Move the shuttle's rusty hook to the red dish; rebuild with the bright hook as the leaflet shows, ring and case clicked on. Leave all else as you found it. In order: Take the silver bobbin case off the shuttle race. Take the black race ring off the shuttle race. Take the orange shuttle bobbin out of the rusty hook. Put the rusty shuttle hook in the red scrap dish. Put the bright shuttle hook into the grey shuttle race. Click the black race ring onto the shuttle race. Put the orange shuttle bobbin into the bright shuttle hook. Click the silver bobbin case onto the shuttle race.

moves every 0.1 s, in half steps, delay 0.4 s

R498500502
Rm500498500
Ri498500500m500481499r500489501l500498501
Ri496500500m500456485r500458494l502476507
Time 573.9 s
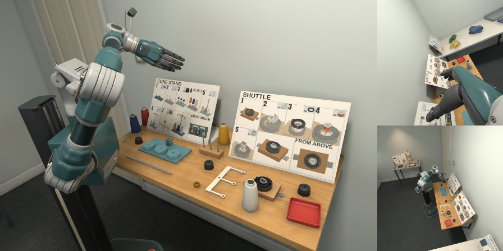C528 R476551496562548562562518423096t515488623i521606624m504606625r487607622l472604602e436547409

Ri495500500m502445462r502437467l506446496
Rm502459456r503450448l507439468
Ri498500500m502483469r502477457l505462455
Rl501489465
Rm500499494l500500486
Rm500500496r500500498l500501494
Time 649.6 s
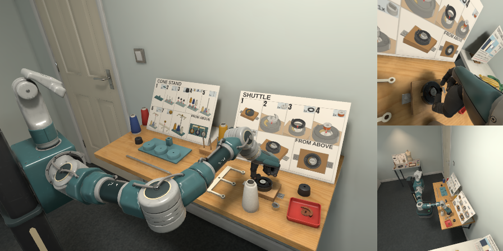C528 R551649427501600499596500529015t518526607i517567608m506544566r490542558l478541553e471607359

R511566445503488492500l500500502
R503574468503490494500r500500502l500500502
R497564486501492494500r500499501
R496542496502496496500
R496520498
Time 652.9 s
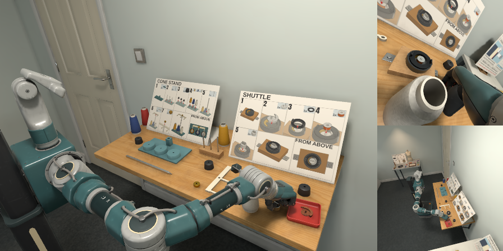C528 R557663405509599506583489554000t517537606i519555608m507543574r490540566l479540559e462616346

R496480500m500500497r500500497
R496460502500498498500i502493497m500500497r500500497l501501498
R495436515500490498500t501507497m500500497l500500498
R491422533500482500500i501492496m500500497r500500497l500500498
R482438566500476502500t501508496m500500497r500500497l500500498e521474530
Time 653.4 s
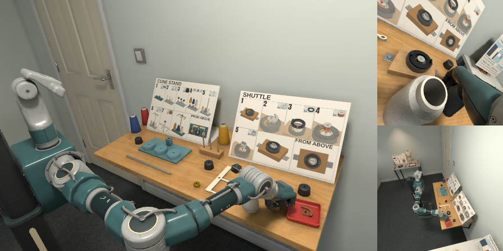C528 R557663405509599506583489554000t518537605i519553607m507544571r490540563l479540557e462616345

R477466591500474500500e525474534
R477494593500476500500m500500497r500501498l500501498e523478534
R477512577500478500500
R484514546500486500500
R492512519m500501498r499501499l500501499
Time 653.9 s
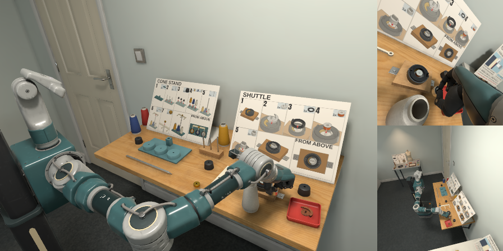C528 R555649412509599507577489563000t517537606i519553608m507544567r490540559l479540554e464613348

R496506502502498500500
hold
Rr500501499l500500499
hold
R498498500500500502500
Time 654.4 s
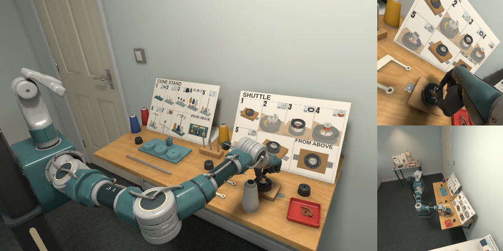C528 R551651428508599508566489574000t517537606i519553608m507544563r490541557l478541552e469610354

R500500502497500510500
R504502504496500519500
R506504503496502522500
R506506501496502522500
R502506500497500514500
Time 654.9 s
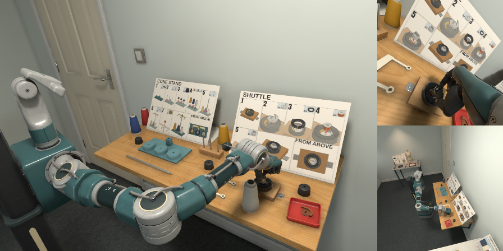C528 R551651428506599508566490575000t517537606i519553608m507545562r490542556l478542551e469610354

R498504500
R492504497500500498500
R488502499501500492500
R488502499502500484500
R490504499503500474500
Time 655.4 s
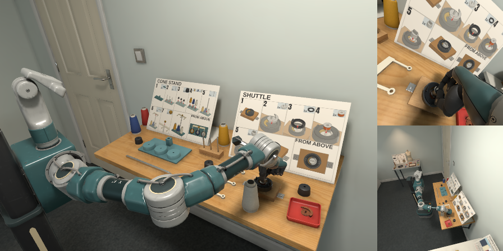C528 R553653429490599506566503575000t517537606i519553608m507545562r490542556l478542551e473607363

R494508499503500474500
R494510501504500480500
R496512502
R498514500500500496500
R498520500
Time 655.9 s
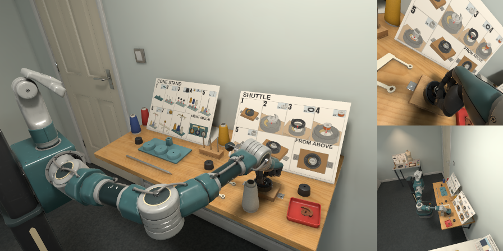C528 R552654428503600507566492575000t517537606i519553608m507545562r490542556l478542551e470610357

R496526500
R496526500
hold
R496514500
R496506500
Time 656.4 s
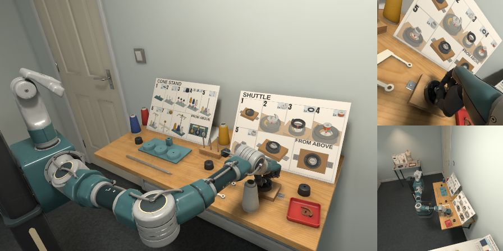C528 R552656428511599509566486574000t517537605i519553608m507545562r490542556l478542551e468612354

R496496500
R496490500
R496490500
R496490502
hold
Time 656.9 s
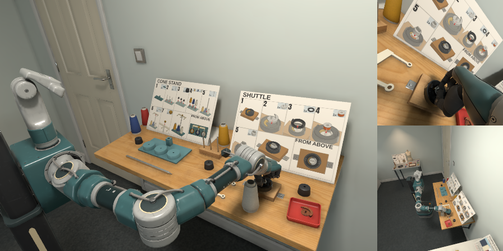C528 R552656428510599508566487574000t517537605i519553608m507545562r490542556l478542551e468612354

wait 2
Rt501504498i501496498
R496490500t500500499i500500499
R496490500t500499500i500501500
R496492500t500498500i500502500
R498488500t500497500i499504500m500500501
R498474498500500500500t500492501i499510500m500499505r500498503l500499501
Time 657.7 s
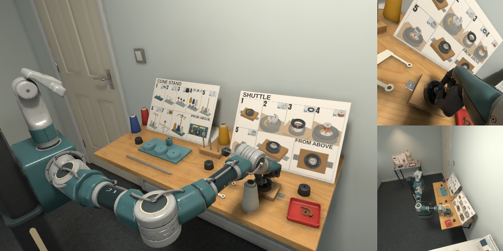C528 R552656428510599508566487574000t517537606i519552609m507545562r490542556l478542551e468612354

R496450498501502494500t499488500i498514499m500498507r500499506l501498505
R494428499501504488500t499485500i498517499m500498507r500499505
R492412501502508480500t498485505i498517501m499500506l501498504
R488408501503512472500t498484512i498517510m499501505r500500502l500499504
R484408500505514467500t499484516i499517518r500500502l500500504
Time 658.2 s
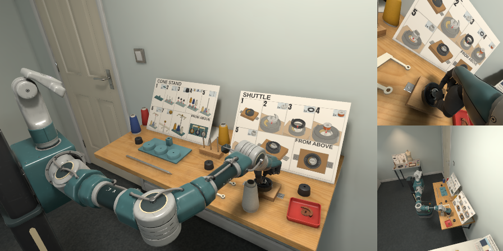C528 R552652429510599508565487574003t517533606i518557608m507544564r490541557l478541551e468611354

R480408500505512467500t499481512i499514514r500500502
R474410499505512469500t503483506i500516506r500500502
R466416497505512469500t501486500i500513499r500500502
R457438494505510473500t500492498i501510498r500500502
R455464494506506479500t498496499
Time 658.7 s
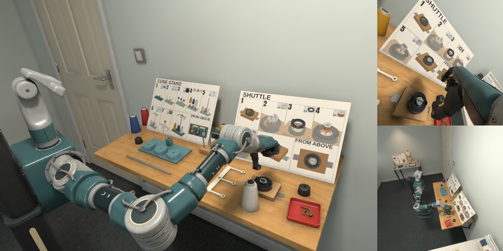C528 R551630428531595509567472568042t515508619i515586619m506543574r490540563l478539558e465611349

R470484497i500502500
R486494499500502496500
hold
R498500502500500500500
hold
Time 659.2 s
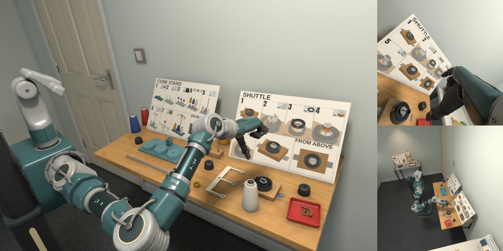C528 R543612427554584510564452560071t516488623i515605624m506544574r490540566l478539560e460614343

hold
R496498500
hold
hold
hold
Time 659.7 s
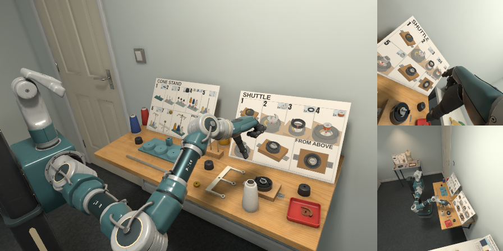C528 R542611427555583510564451559072t515488623i515606624m506544574r490540566l478539560e460615343

hold
hold
hold
hold
hold
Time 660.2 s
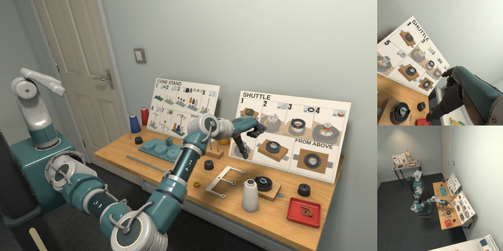C528 R542611427555583510564451559072t515488623i515606624m506544574r490540566l478539560e460615343

hold
hold
hold
hold
hold
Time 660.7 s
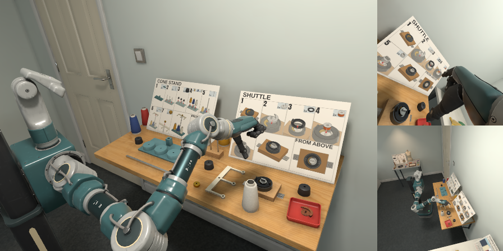C528 R542611427555583510564451560072t515488623i515606624m506544574r490540566l478539560e459615343

done
